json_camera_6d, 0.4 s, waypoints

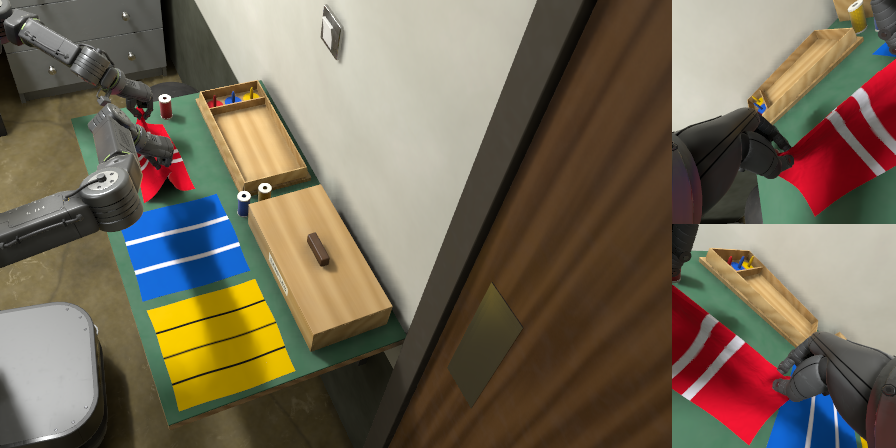R -424 -144 1664, -9 61 78, 91 -27 32, 0, tips 11 32 104, 16 43 104, 5 38 52, -8 36 47, -18 35 43. L -495 -276 1759, -9 61 78, -91 26 -31, 0, tips 10 -33 103, 15 -43 104, 5 -38 53, -9 -36 47, -18 -35 43. Base. Camera 1335, 11 -62 -78
{"right": {"position": [-0.424, -0.144, 1.664], "rotation": [-0.404, -0.743, 0.533, 0.910, -0.268, 0.316], "gripper": 0.000, "thumb": [0.011, 0.032, 0.104], "index": [0.016, 0.043, 0.104], "middle": [0.005, 0.038, 0.052], "ring": [-0.008, 0.036, 0.047], "little": [-0.018, 0.035, 0.043]}, "left": {"position": [-0.495, -0.276, 1.759], "rotation": [0.401, 0.743, -0.535, -0.912, 0.265, -0.314], "gripper": 0.000, "thumb": [0.010, -0.033, 0.103], "index": [0.015, -0.043, 0.104], "middle": [0.005, -0.038, 0.053], "ring": [-0.009, -0.036, 0.047], "little": [-0.018, -0.035, 0.043]}, "base": [0.000, 0.000, 0.000]}

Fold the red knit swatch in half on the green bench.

{"right": {"position": [-0.355, -0.213, 1.626], "rotation": [-0.406, -0.742, 0.533, 0.914, -0.311, 0.262], "gripper": 0.000, "thumb": [0.014, 0.045, 0.099], "index": [0.016, 0.033, 0.100], "middle": [0.005, 0.038, 0.052], "ring": [-0.008, 0.036, 0.047], "little": [-0.018, 0.035, 0.043]}, "left": {"position": [-0.426, -0.345, 1.720], "rotation": [0.400, 0.745, -0.534, -0.916, 0.308, -0.257], "gripper": 0.000, "thumb": [0.014, -0.043, 0.100], "index": [0.016, -0.033, 0.099], "middle": [0.005, -0.038, 0.053], "ring": [-0.009, -0.036, 0.047], "little": [-0.018, -0.034, 0.043]}, "base": [0.000, 0.000, 0.001]}
